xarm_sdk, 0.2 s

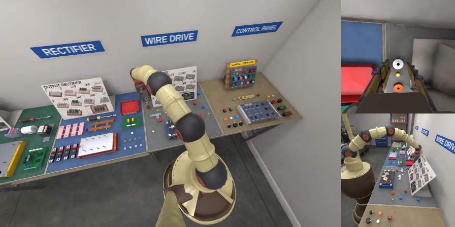R 754 251 888, 1 -7 -100, 7 -99 7, 50. Base. Camera 46 180 1729, 49 -12 -86, -23 -97 0
arm.set_servo_cartesian([754.2, 250.7, 888.3, 175.7, 0.0, 4.2])
arm.set_gripper_position(323)
base.move(0.0, 0.0, 0.0)

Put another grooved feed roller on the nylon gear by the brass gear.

arm.set_servo_cartesian([755.6, 249.8, 875.3, 175.8, -0.1, 4.2])
base.move(0.1, 0.0, 0.0)
